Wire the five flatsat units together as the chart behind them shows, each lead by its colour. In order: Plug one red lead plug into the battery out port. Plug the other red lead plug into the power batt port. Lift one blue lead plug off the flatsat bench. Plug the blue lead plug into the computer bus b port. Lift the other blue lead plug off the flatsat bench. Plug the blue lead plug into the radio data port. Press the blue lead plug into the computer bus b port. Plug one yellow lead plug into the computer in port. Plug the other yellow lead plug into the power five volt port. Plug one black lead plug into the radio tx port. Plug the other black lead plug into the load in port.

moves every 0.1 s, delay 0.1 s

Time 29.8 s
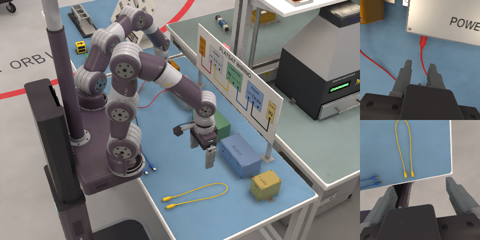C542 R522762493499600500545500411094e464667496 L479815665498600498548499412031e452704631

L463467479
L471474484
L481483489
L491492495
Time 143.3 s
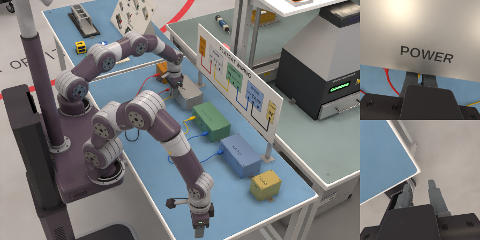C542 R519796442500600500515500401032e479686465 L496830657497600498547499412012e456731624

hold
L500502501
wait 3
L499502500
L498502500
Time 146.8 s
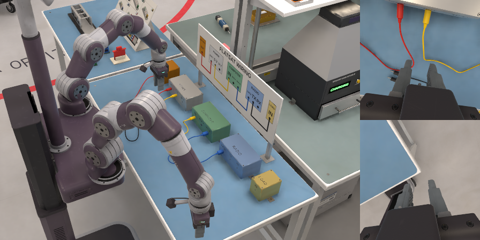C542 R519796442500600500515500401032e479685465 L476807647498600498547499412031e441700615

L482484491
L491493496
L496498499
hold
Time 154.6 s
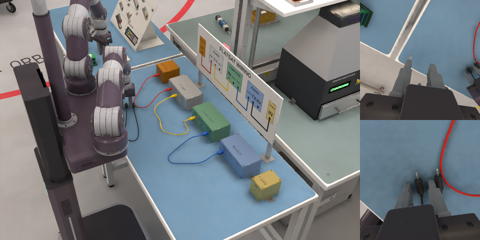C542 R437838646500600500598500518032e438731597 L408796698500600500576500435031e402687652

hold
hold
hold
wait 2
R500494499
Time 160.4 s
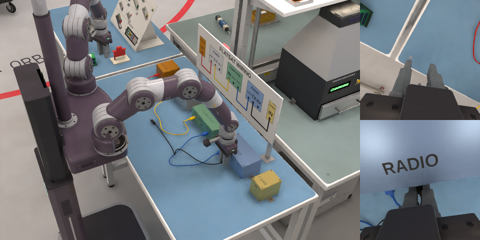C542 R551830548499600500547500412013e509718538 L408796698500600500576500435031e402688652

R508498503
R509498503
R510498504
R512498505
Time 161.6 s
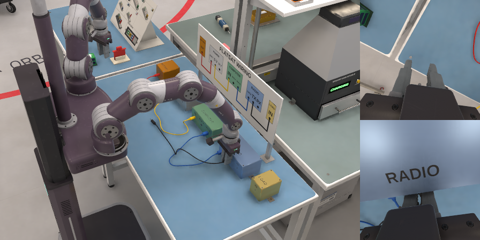C542 R553830549496600499547500412013e510721539 L408796698500600500576500435031e402688652

hold
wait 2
R502501501
R500501500
R498501499
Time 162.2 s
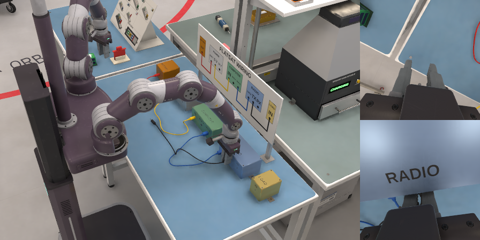C542 R553830549496600499547500412013e510721538 L408796698500600500576500435031e402688652

R497501498
R496501498
hold
hold
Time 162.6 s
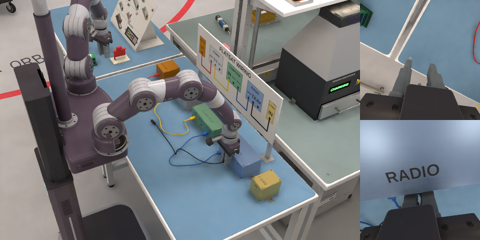C542 R553830549498600499547500412013e510720538 L408796699500600500576500435031e402688652

R499499499500500500500
hold
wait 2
R499499499500500500519
hold
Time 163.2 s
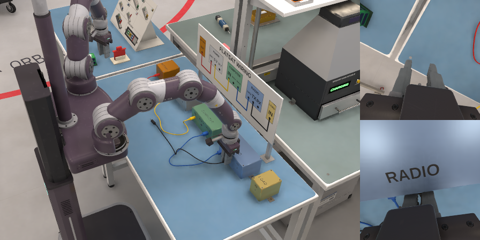C542 R553830549498600499547500412013e510720538 L408796699500600500576500435031e402688652

hold
hold
hold
R498499498
R496497497500500501500
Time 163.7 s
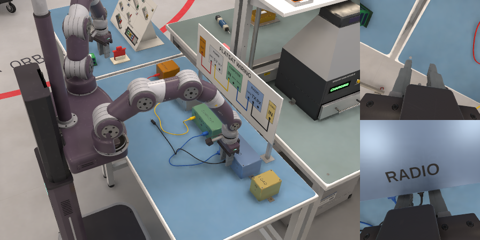C542 R553830549498600499547500412032e510720538 L408796698500600500576500435031e402688652

R493489496500499501500
R491479495500497501500
R482471494500493500500
R473467495500488500503
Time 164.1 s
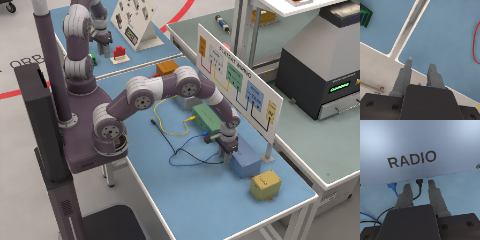C542 R549824548497600499550501413032e508715537 L408796698500600500576500435031e402688652

R465472507500483501500
R462479522501480501503
R460486535501478501500
R460489543501478501503
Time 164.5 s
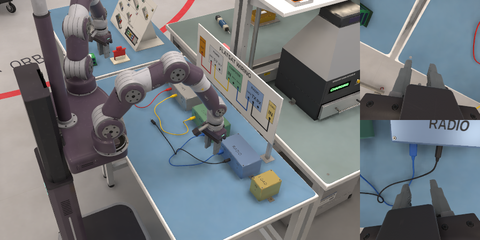C542 R535813553498600499570501429038e498701539 L408796698500600500576500435031e402688652

R459491547500479501500
R460491547501479501503
R460490547501478501500
R460490547501478501503
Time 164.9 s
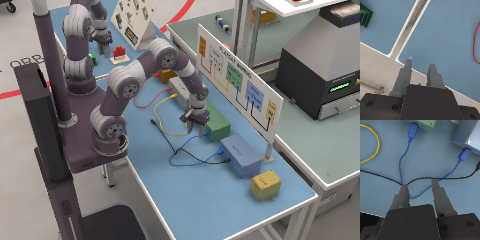C542 R518809573498600498589501454044e487696550 L408796699500600500576500435031e402688652

R459491547502479502500
R459491547502479502503
R460491547502478501500
R460491547502478501503
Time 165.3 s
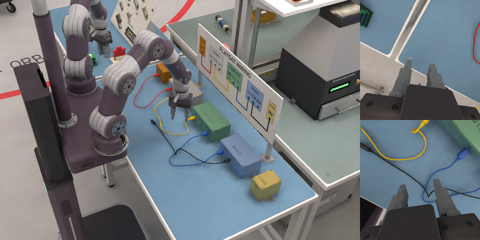C542 R501806593497600498599502484050e476694560 L408797699500600500576500435031e402688652

R460490547501478501500
R460490546501479501500
R460491545502479501500
R463492542502480501503
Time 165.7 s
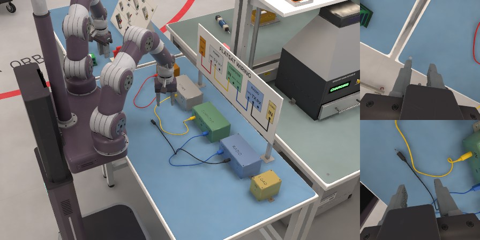C542 R485802613498600498599503516053e466694569 L408796699500600500576500435031e402688652

R471493533501485501500
R481495522501490501500
R490498511
hold
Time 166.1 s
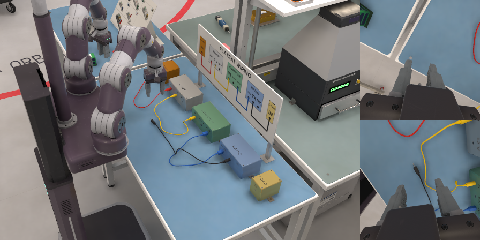C542 R474799625497600498594503535056e459697576 L408797699500600500576500435031e402687652

hold
hold
R499506496501497500500
R498516492501494499500
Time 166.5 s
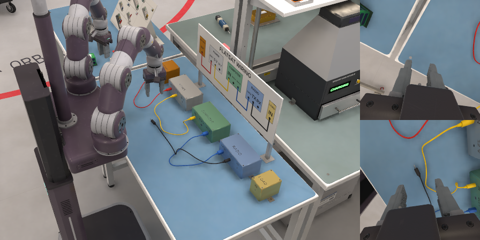C542 R474800626497600499593503535056e459697576 L408796699500600500576500435031e402687652

R498529486501490498500
R497539482501487498500
R497543482501487498500
R497540485501490499500
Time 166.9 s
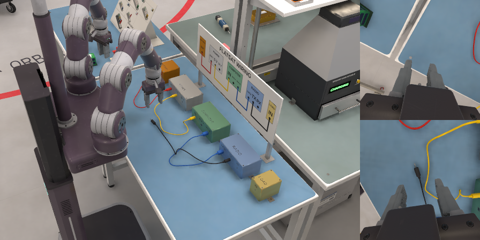C542 R473814620499600499587501550056e460701578 L408796699500600500576500435031e402687652

R498529491501494499500
R499518495
R499508498
hold
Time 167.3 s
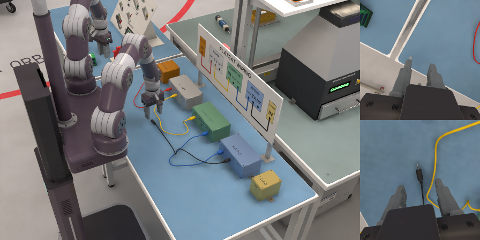C542 R472825617500600500583500556056e461708581 L408796699500600500576500435031e402687652

R500499499500499500500
hold
hold
R500507499500500500476
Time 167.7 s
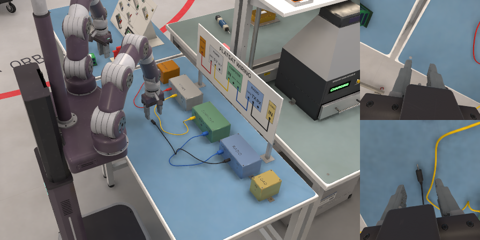C542 R472825617500600500582500557056e461709582 L408796699500600500576500435031e402687652

R500516498
R500521498
R500521498
R499519498
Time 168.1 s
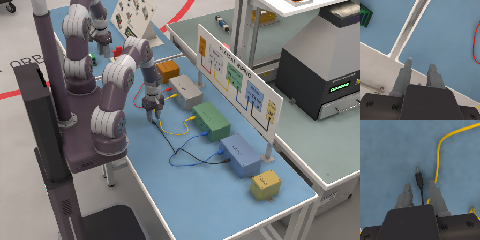C542 R473833617500600499582501557032e462713584 L408796699500600500576500435031e402687652

R499514499
R500508499
hold
hold
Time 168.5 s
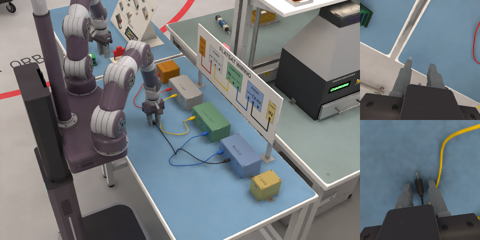C542 R473838617500600500582500557032e462718586 L408796699500600500576500435031e402687652

hold
R500500499500500500468
hold
R499501498
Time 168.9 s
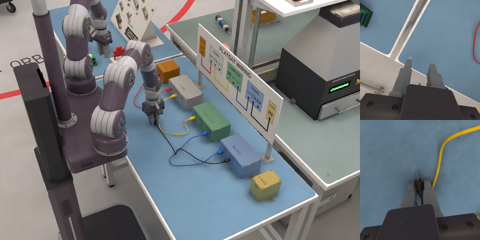C542 R473838617500600500582500557013e462718586 L408796699500600500576500435031e402687652

hold
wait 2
R499496498
R499489498
R500477498501504500500
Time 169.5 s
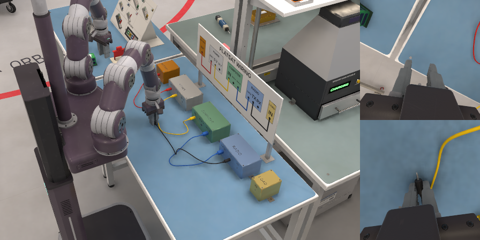C542 R473837617500600500582500557013e462718586 L408797699500600500576500435031e402688652

R503468494500508500500
R511467485500513500500
R520471475500518500500
R529480464499521501500
